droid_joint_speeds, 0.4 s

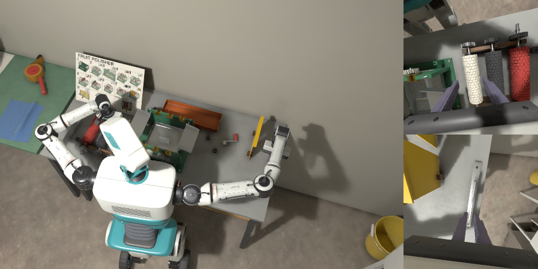R joints 114 78 -118 69 -84 103 2, 353 -602 94, -25 5 -97, -20 -98 1, 19. L joints 90 56 -82 108 -82 93 -136, 430 233 114, -3 -12 -99, 15 98 -12, 71. Torso joints 352. Base. Camera -559 -346 1832, 52 6 -85, 15 -99 2

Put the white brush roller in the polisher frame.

[0.00, 0.00, 0.00, 0.00, 0.00, 0.00, 0.00, 0.85, -0.04, 0.01, -0.02, 0.01, -0.03, -0.04, -0.01, 0.44, 0.000, 0.000, 0.000, 0.000]
